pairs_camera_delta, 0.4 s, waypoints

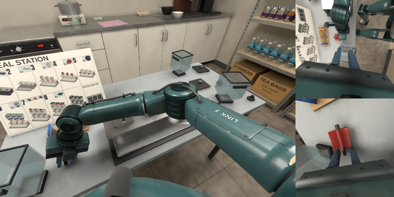R -287 223 440, -38 80 46, 80 4 59, 29. L -313 29 239, 17 70 69, 19 66 -72, 22. Base. Camera 482, 0 -74 -67

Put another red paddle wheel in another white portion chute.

R: position x=+0 y=+0 z=+0 grip=-29
